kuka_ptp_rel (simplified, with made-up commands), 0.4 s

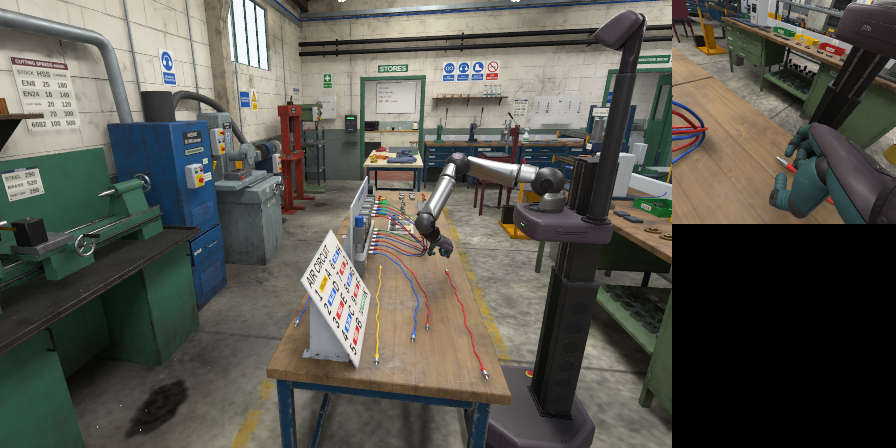R joints 23 82 56 89 109 -99 47, 451 -6 86, 14 -38 -92, -94 -34 0, 14, tips 18 27 106, 17 68 108, 6 43 74, -10 40 66, -21 39 60. Torso joints 881. Base. Camera 627 1512 709, 17 -94 -31, -99 -17 -2

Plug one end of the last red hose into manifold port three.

PTP_REL {A1 2.15, A2 2.78, A3 -0.89, A4 1.11, A5 3.80, A6 3.84, A7 8.75}
GRIP(14.1)
